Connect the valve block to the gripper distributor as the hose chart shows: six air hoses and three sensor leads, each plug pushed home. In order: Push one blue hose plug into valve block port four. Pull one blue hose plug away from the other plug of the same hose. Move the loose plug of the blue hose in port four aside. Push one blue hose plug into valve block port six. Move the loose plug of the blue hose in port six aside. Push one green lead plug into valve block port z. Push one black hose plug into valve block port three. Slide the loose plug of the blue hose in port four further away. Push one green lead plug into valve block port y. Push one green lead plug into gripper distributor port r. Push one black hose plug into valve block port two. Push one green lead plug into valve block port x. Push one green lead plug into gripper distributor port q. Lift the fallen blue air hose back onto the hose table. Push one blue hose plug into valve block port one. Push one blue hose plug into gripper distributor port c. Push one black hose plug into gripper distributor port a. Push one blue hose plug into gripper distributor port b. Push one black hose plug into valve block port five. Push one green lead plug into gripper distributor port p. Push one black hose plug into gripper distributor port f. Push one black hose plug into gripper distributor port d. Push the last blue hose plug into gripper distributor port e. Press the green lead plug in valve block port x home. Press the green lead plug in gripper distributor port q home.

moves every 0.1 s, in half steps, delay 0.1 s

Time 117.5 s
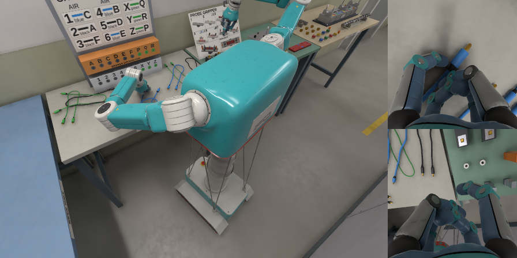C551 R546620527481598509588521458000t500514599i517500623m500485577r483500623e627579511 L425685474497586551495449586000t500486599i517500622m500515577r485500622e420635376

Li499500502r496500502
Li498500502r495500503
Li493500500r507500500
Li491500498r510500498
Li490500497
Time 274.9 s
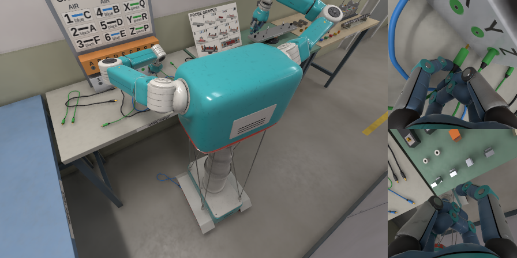C551 R586619526485598514570521432000t500517596i515500623m500484569r485500623e655587483 L439673505472584547455445571000t500483596i507500621m500516569r493500621e416615421

L498496500500502502500
L496496504
L494496504502502502500
L494496504502502502500
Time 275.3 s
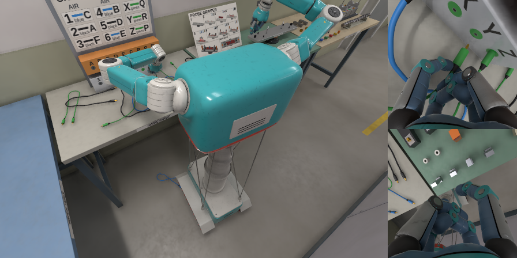C551 R586619526485598514570521432000t500517596i515500623m500484569r485500623e655587483 L438673506471583547457445571000t500483596i507500621m500516569r493500621e416615421

L492498505502502502500
L494496506502502502500
L494496506502502502500
L494496506502504502500
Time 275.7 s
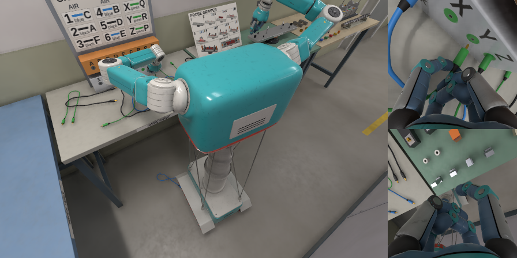C551 R586619526485598514570521432000t500517596i515500623m500484569r485500623e655587483 L436673508471582549459443571000t500483596i507500621m500516569r493500621e416615421

L494498506
L494498506500500500500
L496498506
L496498506
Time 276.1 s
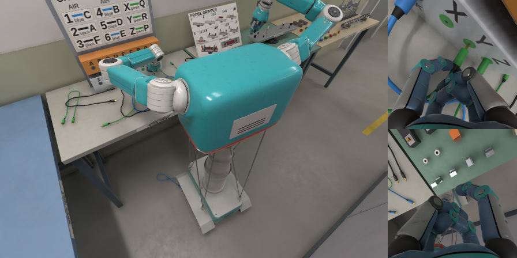C551 R586619526485598514570521432000t500517596i515500623m500484569r485500623e655587483 L435673509471582550460443571000t500483596i507500621m500516569r493500621e416615422

L496500504
L496500502
L498500502
hold
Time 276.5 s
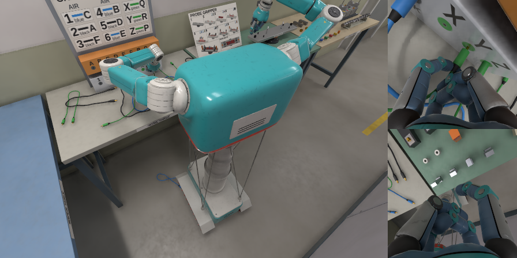C551 R586619526485598514570521432000t500517596i515500623m500484569r485500623e655587483 L434673510471582549459443571000t500483596i507500620m500516569r493500620e416616422

hold
Lt500494489
Li492501495r508501495
L502494496r509500494
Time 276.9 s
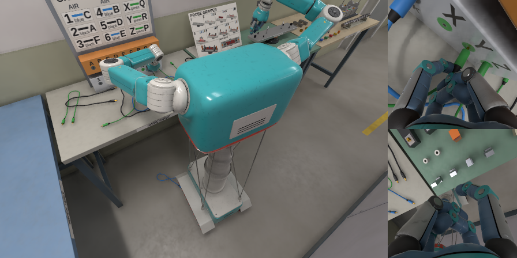C551 R586619526485598514570521432000t500517596i515500623m500484569r485500623e655587483 L434674511471582549459443571000t500483596i504500619m500516569r496500619e416616422

L505492490i491500494
L511488481t500494489
L516484469
L523484460500506500500
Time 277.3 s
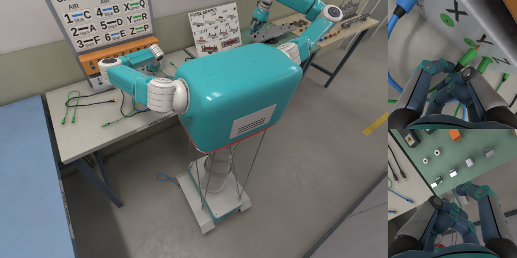C551 R586619526485598514570521432000t500517596i515500623m500484569r485500623e655587483 L436672507471582550460443571000t500483596i504500619m500516569r496500619e415615420

L532488453500514500500
L540492447500524500500
L548494442500536500500
L552496442500544500500
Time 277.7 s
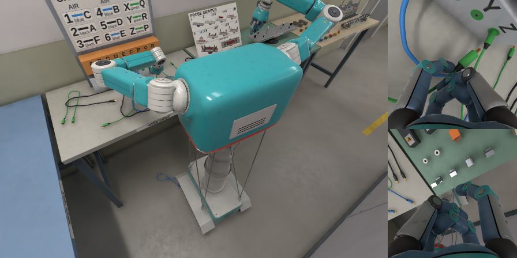C551 R586619526485598514570521432000t500517596i515500623m500484569r485500623e655587483 L444670498478582553470442576000t500483596i504500619m500516569r496500619e411614416

L552498444500546500500e475490464
L550500444500546498500e479486467
L550500446500546498500
L552500446500546500500
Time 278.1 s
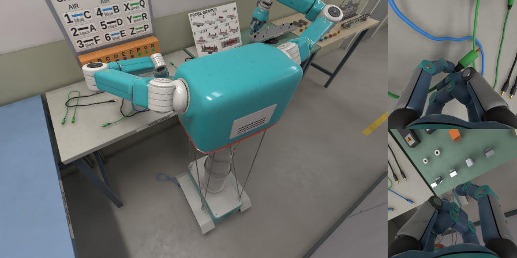C551 R586619526485598514570521432000t500517596i515500623m500484569r485500623e655587483 L457670484500582558501442582000t500483596i504500619m500516569r496500619e405612406

L552502446500546500500
L548506448498546500500
L546514450498546498500
L537524461500538498500e495502490
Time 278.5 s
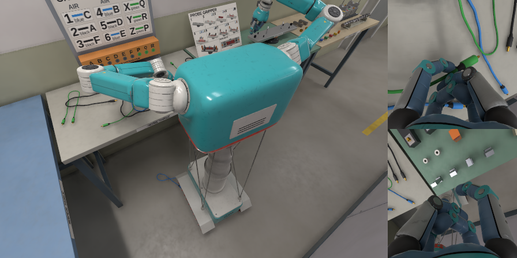C551 R586619526485598514570521432000t500517596i515500623m500484568r485500623e655587483 L468673473520582554529443577000t500483596i504500619m500516569r496500619e402611402

L524538474500526500500e500512498
L511542487500512500500
L506538496500504500500
L502528498
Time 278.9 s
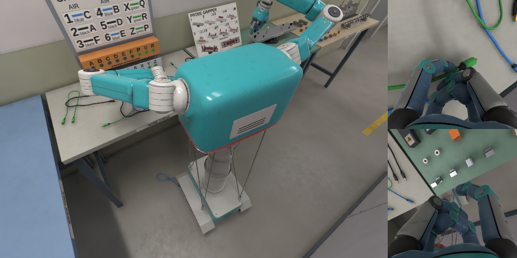C551 R586619526485598514570521432000t500517596i515500623m500484569r485500623e655587483 L472681469527582551539443572000t500483596i504500619m500516569r496500619e403616402

L500518500
L500510500
hold
L500498498
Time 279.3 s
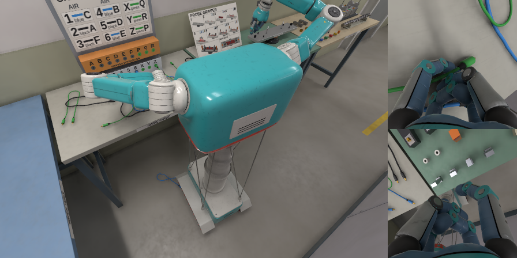C551 R586619526485598514570521432000t500517596i515500623m500484569r485500623e655587483 L472685470526582551539443572000t500483596i504500619m500516569r496500619e403618402

hold
hold
Li507500504r493500504
Li511500504r489500504
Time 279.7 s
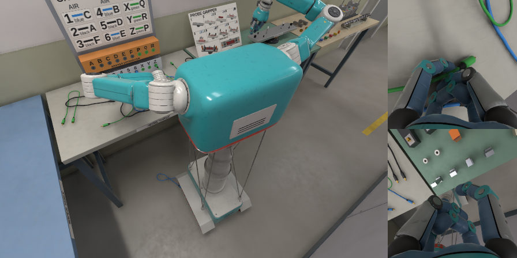C551 R586619526485598514570521432000t500517596i515500623m500484569r485500623e655587483 L472685469526582551539443572000t500483596i505500619m500516569r496500619e403618402

hold
Li506500502
hold
hold
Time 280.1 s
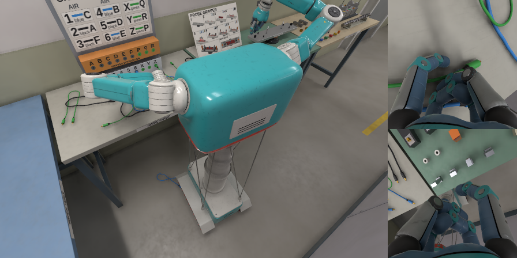C551 R586619526485598514570521432000t500517596i515500623m500484569r485500623e655587483 L472685469526582551539443572000t500483596i514500623m500516569r485500623e403618402

hold
hold
hold
L497488492
L493474487500502500500
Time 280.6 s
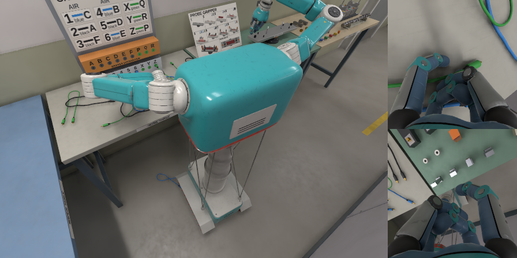C551 R586619526485598514570521432000t500517596i515500623m500484568r485500623e655587483 L471684469526582551539443572000t500483596i515500623m500516569r485500623e403617401

L488456481500514500500
L484448479498528500500
L487454487496542502500
L490464501494552504500
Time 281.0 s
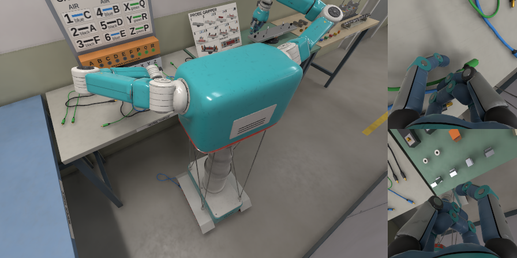C551 R586619526485598514570521432000t500517596i515500623m500484569r485500623e655587483 L469676465533583545549444566000t500483596i515500623m500516569r485500623e400609398

L491472511496556504500
L489474513496554504500
L487480513496556504500
L487484517498558504500
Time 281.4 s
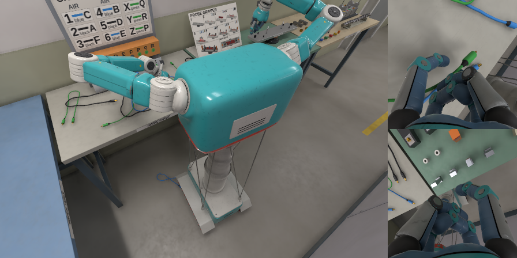C551 R586619526485598514570521432000t500518596i515500623m500484568r485500623e655587483 L466670468546586524576448539000t500483596i515500623m500516569r485500623e402597402

L495508514498548502500
L507540510498532502500
L512548505500516500500
L510536501500506500500
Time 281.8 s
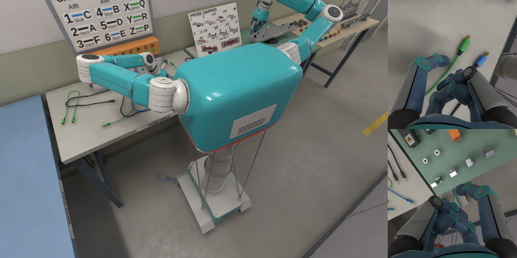C551 R586619526485598514570521432000t500517596i515500623m500484569r485500623e655587483 L467675470549586511584450519000t500483596i515500623m500516569r485500623e404603406

L506518500
L502506500
hold
hold
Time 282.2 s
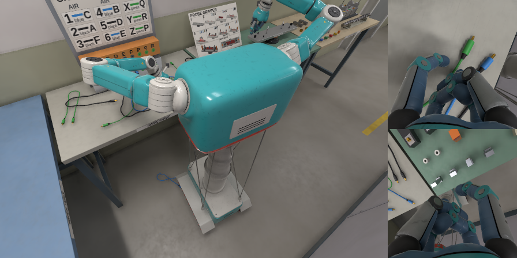C551 R586619526485598514570521432000t500518596i515500623m500484569r485500623e655587483 L467679470549586510584450518000t500483596i515500623m500516569r485500623e405606409

L508500495502494500500
L513502491502488500500e502488504
L517504489500484502500e500484502
L519506488500482502500
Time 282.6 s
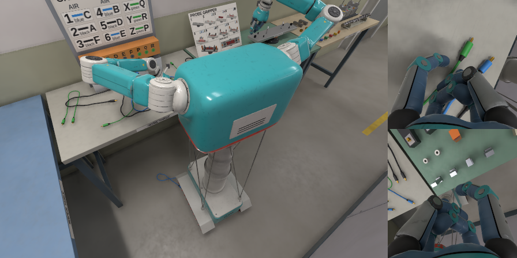C551 R586619526485598514570521432000t500517596i515500623m500484568r485500623e655587483 L470680469548587514583450524000t500483596i515500623m500516568r485500623e405604409

L519510490500484500500
L519510490500486500500
L517514493500490500500
L514518499
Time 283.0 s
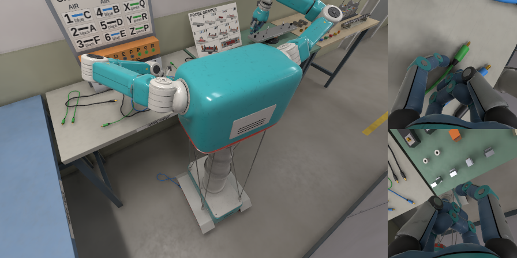C551 R586619526485598514570521432000t500517596i515500623m500484569r485500623e655587483 L474683468546587519580450533000t500483596i515500623m500516569r485500623e406604410

L510518501
L506514502
hold
Li503500501
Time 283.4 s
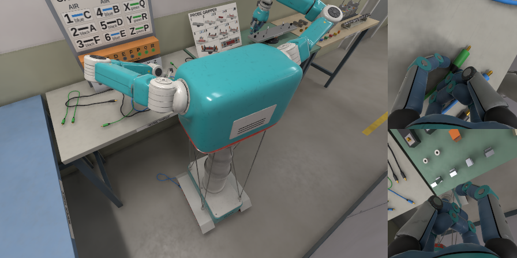C551 R586619526485598514570521432000t500518596i515500623m500484568r485500623e655587483 L475685468546586520580450533000t500483596i513500622m500516569r486500622e407606411

Li504500502r499500502
Li506500503r498500503
Li493500500r507500500
Li489500496r511500496
Lr510500496
Li497500498r504500498
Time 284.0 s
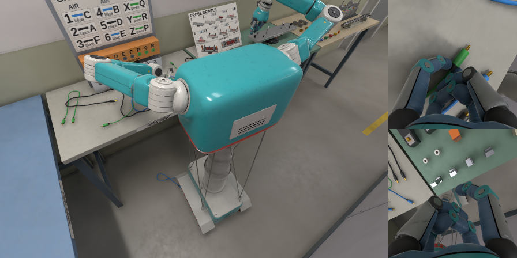C551 R586620526485598514570521432000t500517596i515500623m500484569r485500623e655587483 L475685468546586520580450533000t500483596i509500622m500516569r491500622e407606411

Li500499500r501499500
Li500499501r500499501
Li501499501r500499501
Li502499502r498499502
Li503499502r497499502
Li504498502r496499502
Li505498502r495499503
Li506498503r494499503
hold
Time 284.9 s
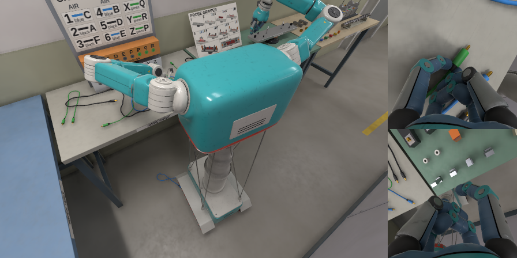C551 R586619526485598514570521432000t500517596i515500623m500484569r485500623e655587483 L475685468546586520580450533000t500483596i510500622m500516569r491500622e407606411

Li490500496r509500495
Li486500491r514500491
hold
Li488500493r513500492
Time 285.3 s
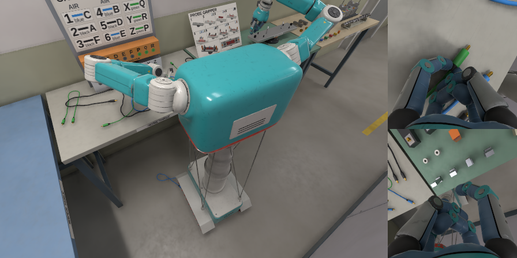C551 R586619526485598514570521432000t500518596i515500623m500484568r485500623e655587483 L475685469546586520580450533000t500483596i509500621m500516569r493500621e407606411

Rm500500507 Lr512500493
hold
hold
Li489500494
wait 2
L500496496
L498488496500496500500
L488478505502480498500
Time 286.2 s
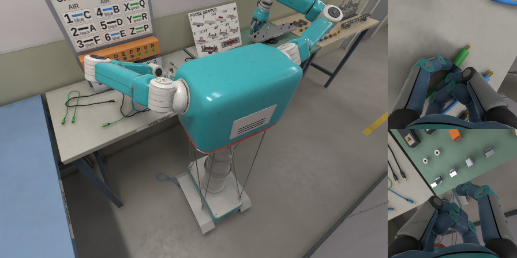C551 R586619526485598514570521432000t500518596i515500623m500484568r485500623e655587483 L475685468546587520580450534000t500483596i509500621m500516569r493500621e407605411

L479470514502466498500
L475470518502458498500
L475474518502454496500
L475478518504452496500
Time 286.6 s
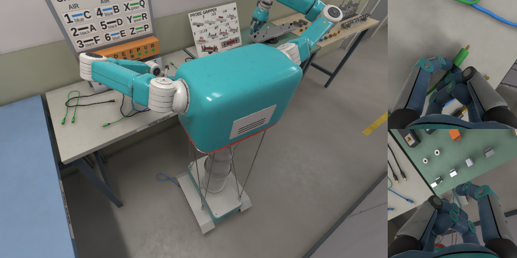C551 R586619526485598514570521432000t500518596i515500623m500484568r485500623e655587483 L471680472541585533568448552000t500482596i509500621m500516569r493500621e405601407

L473478518504452498500
L475480520504452498500
L476482522504452498500e498512494
L476484522502452498500
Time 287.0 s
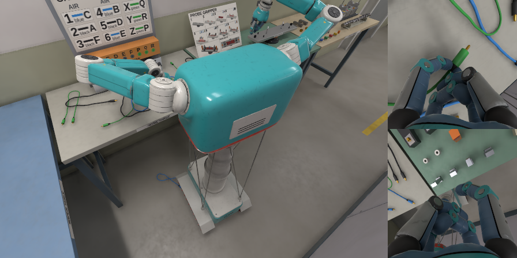C551 R586619526485598514570521432000t500517596i515500623m500484568r485500623e655587483 L465676476530584546547445569000t500483596i509500621m500516569r493500621e403603404

L476484522502452498500
L476488524504452500500
L476490526504452500500
L476490526502452500500
